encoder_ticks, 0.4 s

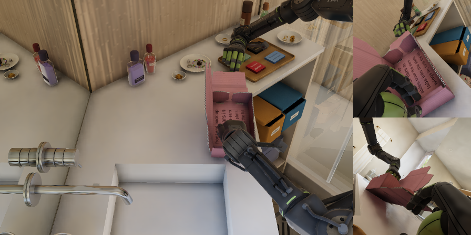R joints 61 51 -110 43 18 96 47, 450 -300 898, 10 81 -58, 5 57 82, 40, tips 15 20 125, 23 74 125, 6 74 125, -10 40 66, -22 39 60. L joints 56 50 -73 105 101 -44 -46, 424 80 918, 4 -25 -97, -13 96 -25, 5, tips 15 -37 125, 23 -56 125, 6 -56 125, -10 -40 66, -21 -39 59. Torso joints 469. Base. Camera 456 831 1715, 13 -72 -68, -98 -18 0
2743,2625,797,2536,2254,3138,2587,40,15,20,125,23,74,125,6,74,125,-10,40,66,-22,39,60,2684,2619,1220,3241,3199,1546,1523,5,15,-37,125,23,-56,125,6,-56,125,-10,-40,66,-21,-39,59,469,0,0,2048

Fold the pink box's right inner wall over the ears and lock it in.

2773,2624,766,2660,2251,3041,2556,40,15,19,125,23,75,125,6,74,124,-10,40,66,-21,39,59,2684,2617,1218,3240,3196,1546,1523,0,15,-45,123,23,-52,124,6,-52,123,-10,-40,66,-21,-39,60,469,0,0,2048
